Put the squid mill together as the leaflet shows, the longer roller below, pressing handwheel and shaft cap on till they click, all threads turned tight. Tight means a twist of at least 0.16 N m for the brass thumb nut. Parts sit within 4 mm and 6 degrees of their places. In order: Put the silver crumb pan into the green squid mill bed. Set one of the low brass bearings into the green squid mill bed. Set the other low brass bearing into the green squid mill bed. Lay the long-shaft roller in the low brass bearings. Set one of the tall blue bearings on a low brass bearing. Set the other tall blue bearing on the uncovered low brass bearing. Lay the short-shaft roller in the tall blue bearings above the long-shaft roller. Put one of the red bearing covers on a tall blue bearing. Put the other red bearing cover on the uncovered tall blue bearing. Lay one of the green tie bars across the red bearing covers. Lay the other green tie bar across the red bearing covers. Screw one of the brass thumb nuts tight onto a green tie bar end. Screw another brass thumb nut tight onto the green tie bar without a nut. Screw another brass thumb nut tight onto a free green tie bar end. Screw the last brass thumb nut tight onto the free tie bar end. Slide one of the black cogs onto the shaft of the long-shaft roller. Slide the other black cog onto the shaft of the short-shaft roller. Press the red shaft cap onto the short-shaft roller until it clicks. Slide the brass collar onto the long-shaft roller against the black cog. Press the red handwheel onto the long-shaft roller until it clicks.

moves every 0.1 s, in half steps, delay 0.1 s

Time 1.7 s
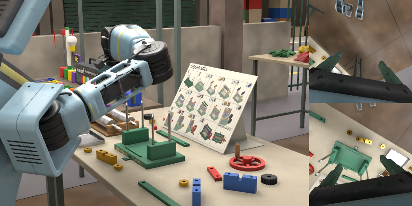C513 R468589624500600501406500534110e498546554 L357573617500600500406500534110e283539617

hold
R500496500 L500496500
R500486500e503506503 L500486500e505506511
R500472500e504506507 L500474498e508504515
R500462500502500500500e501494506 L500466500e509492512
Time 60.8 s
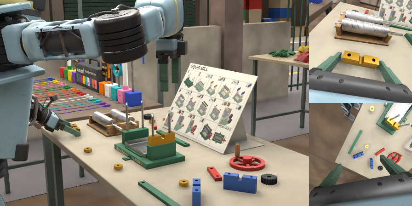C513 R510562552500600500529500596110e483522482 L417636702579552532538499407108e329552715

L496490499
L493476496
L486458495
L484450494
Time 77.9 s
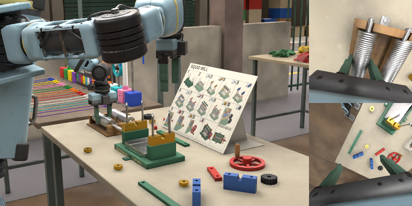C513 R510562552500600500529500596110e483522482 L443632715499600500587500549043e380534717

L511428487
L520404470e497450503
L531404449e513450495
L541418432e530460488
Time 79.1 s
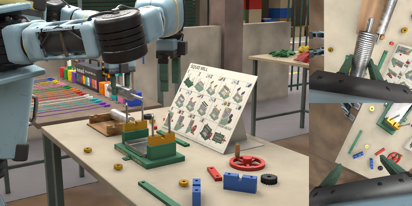C513 R510562552500600500529500596110e483522482 L467593675499600500587501550043e399514706

L553458407e561482440
L551466405e562490435
L553474405e561498431
L552484403498502500500e561502423
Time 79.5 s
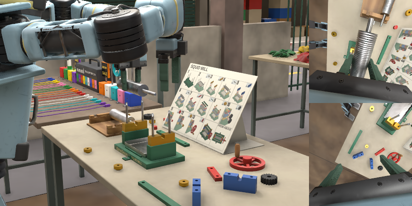C513 R510562552500600500529500596110e483522482 L478585654499600500587500550043e413511694

L553500405e558512420
L548518412e553524421
L531550441e538538443
L516568473e521542470
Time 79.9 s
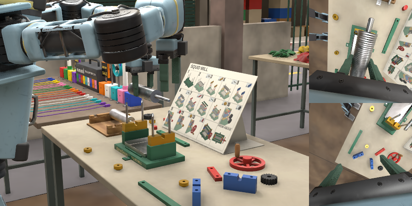C513 R510562552500600500529500596110e483522482 L489588634498600499587502549043e425514676

L505578495e511546487
L499576502e509542494
L499558504
L498542500
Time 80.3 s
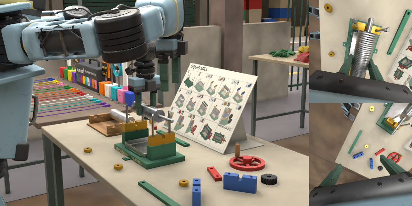C513 R510562552500600500529500596110e483522482 L490604633499600499587501549043e429523671

L500518500
hold
hold
hold
L500502500
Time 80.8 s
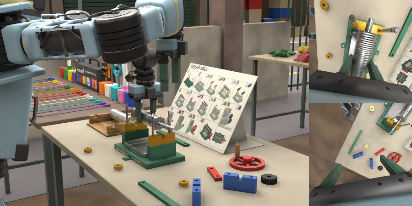C513 R510562552500600500529500596110e483522482 L490609633499600499587501549043e429527671

L502508500
L500512500
L500512500
L500510500
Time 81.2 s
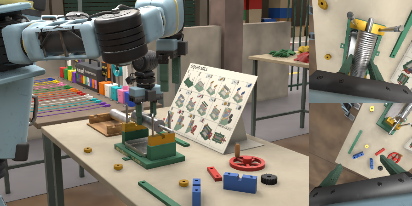C513 R510562552500600500529500596110e483522482 L490612633499600499587501549043e429529670

L500508500
hold
hold
hold
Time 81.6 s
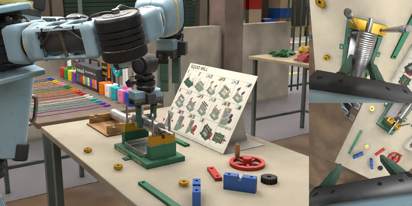C513 R510562552500600500529500596110e483522482 L490614633499600499587501549043e429531670

L500504500
L500514500
L500518498
L500514500
L500512500
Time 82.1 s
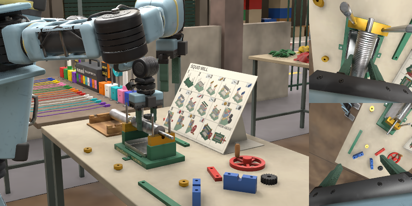C513 R510562552500600500529500596110e483522482 L490617633499600499587501549043e430533669

L500510500
L500504500
L500500500
hold
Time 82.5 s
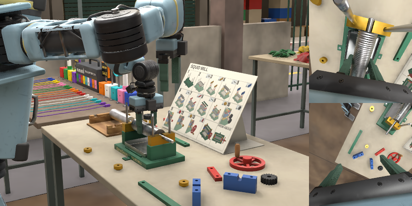C513 R510562552500600500529500596110e483522482 L491619633499600499587501549043e430534669

hold
L500496500
hold
hold
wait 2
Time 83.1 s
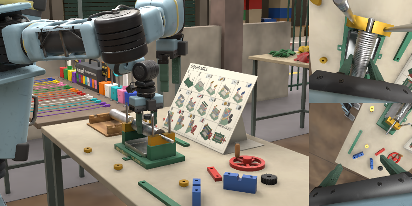C513 R510562552500600500529500596110e483522482 L490619633499600499587501549043e430534669

hold
hold
hold
L500500500500500500515
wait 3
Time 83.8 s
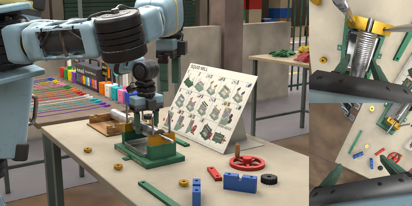C513 R510562552500600500529500596110e483522482 L491619633499600499587501549058e430534669

R502502500 L500496500
R503514495500498500500 L500484500
R508530490500496500500 L498466500
R515556484500494500500 L496438501500498500500
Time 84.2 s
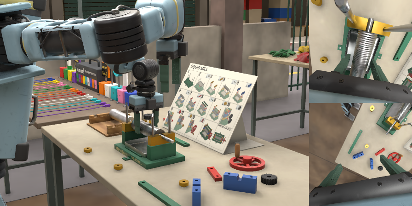C513 R511563552500600500529500596110e483522481 L491618633499600499587501549058e430534669

R519576477500494500500 L494418508500494500500
R522588474500492500500 L475414525500486500500e479434542
R524592473500490500500 L455418544500480500500
R525594475502490500500 L443430561500478502500
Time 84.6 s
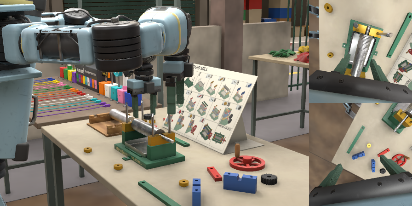C513 R515579547500600500524500597110e481527479 L488602635499600499585501553058e427523675

R525594475502492500500 L437442569500476502500
R525592475500492500500 L434450574500476500500e436452574
R525592475500490498500 L432454576500478500500e428456569
R523590478500490498500 L428460577500478502500e424466566
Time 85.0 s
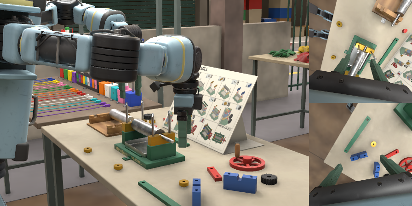C513 R520599541499600500517500599110e480533477 L475588649500600500574500567058e415511692

R522580480500492500500 L429462579500478502500e420472561
R515560484500494500500 L429468579500478502500e415478558
R510534491 L431466579500478500500e410482553
R503516497 L429468579500478500500e407488548
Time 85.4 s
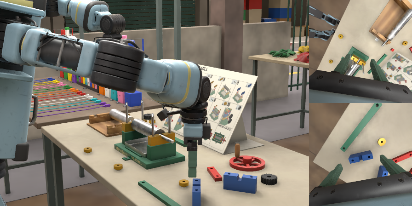C513 R525616537500600500510500599110e481537479 L460580666500600500562500578058e397505705

L431466581500478500500e405492542
R500500500 L431468579500478502500e406498536
L429470579500478502500e404502530
L431468579500478500500e401504524
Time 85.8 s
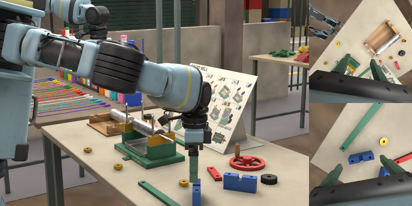C513 R525619537500600500510500599110e481538480 L445573683500600500548500588058e376503715

L428470577498478500500e406514519
L430468575500480500500e406516513
L437468569500480500500
L453478551500484502500
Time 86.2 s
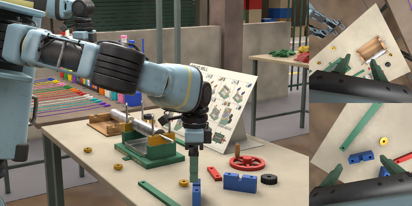C513 R525618537500600500510500599110e481538480 L429566700501600500533500594058e354506719

L471488532500490502500
L487492515
hold
hold
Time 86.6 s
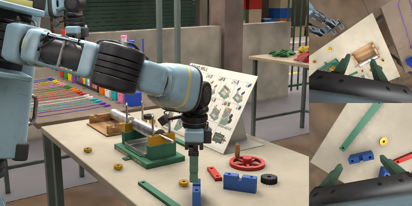C513 R525618537500600500510500599110e481538480 L422563708500600499525500597058e345508719

R502502500
R504514499
R508530500
R508546500
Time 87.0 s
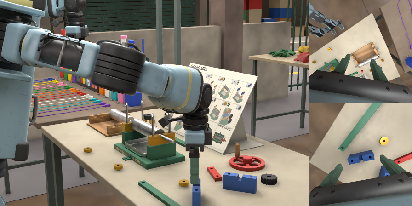C513 R526620536500600500510500599110e481538480 L422563708500600500526500597058e346508719

R506552501
R502548500e508512515
R500536500
R500518500
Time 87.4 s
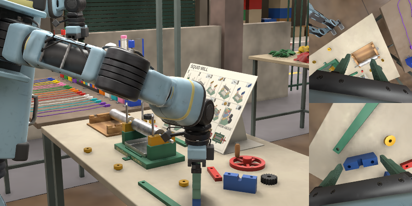C513 R527631536500600500510500599110e483542484 L422563708500600500526500597058e346508719

R500506500
hold
R500500500500498500460
R500500500500498500460
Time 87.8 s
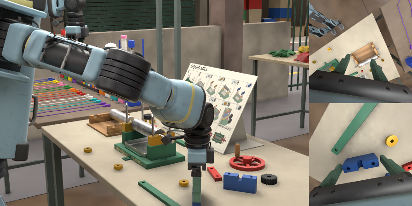C513 R527632536500600500510500599110e483543484 L422562708500600500526500597058e346508719

R500500500500500500460
R500500500500500500460
R500500500500500500490
R500500500500500500490
R500500500500500500490
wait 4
R500482500500502500500
R499462504500506500500
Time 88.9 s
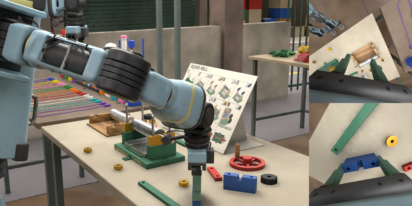C513 R527632536500600500510500600092e483543484 L422563708500600500526500597058e346508719

R494434524501518498500
R485414547501528498500
R477414567500534500500
R473426581500534500500
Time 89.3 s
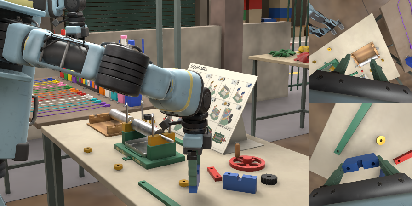C513 R526620541501600500522499598092e483539483 L422562708500600500526500597058e346508719

R471436590500534500500
R471438592502534500500e528484549
R469442592502534500500e530484556
R470444594500534500500e530486563
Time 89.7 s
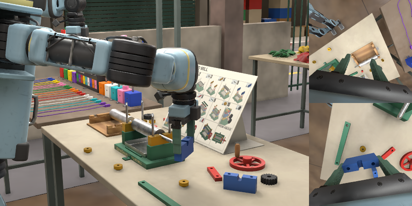C513 R519606560501600501546499589092e488536491 L422563708500600500526500597058e346508719

R470446596500532502500e530488571
R474444595500532502500e526484574
R472448595500534500500e522484579
R472448595500534500500e519482584
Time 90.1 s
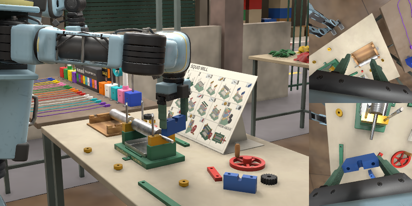C513 R513595580500600501567499574092e494533506 L422563708500600500526500597058e346509720

R473452597500532500500e513482587
R475464593500530500500e509486586
R481472573500524500500
R486486545500516502500
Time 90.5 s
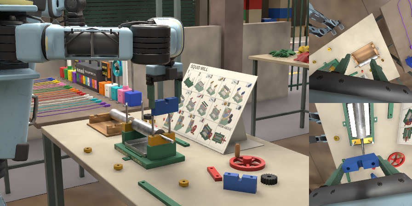C513 R507585601500600500583499556092e497530525 L422562708500600500526500597058e346508719

R495492520
R499494506
hold
hold
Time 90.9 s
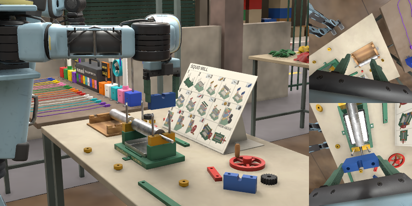C513 R506584607500600500587500550092e497529531 L422563708500600500526500597058e346508719

R497504505500502498500
R495510512
R495516514
R497516511
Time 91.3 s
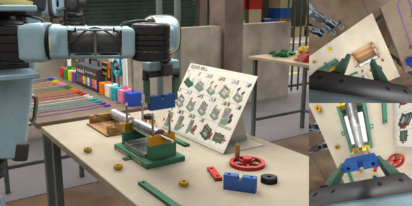C513 R505585609500600500587499549092e497530532 L422563708500600500526500597058e346508719

R498518507
R499516502
R498514500
R500512498
